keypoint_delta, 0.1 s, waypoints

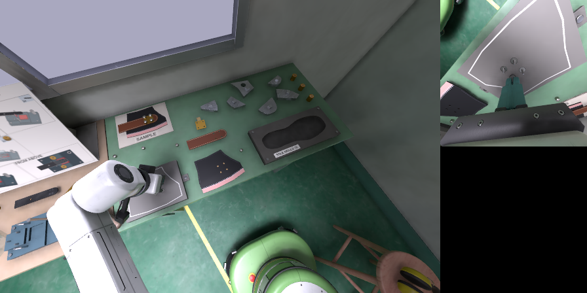R -209 510 90, 3 98 21, -99 0 14, 3. Base. Head -22 67. Camera 552, 0 92 39, 100 0 0

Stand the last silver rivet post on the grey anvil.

R500504500510501498488500502 B500500500 E500500
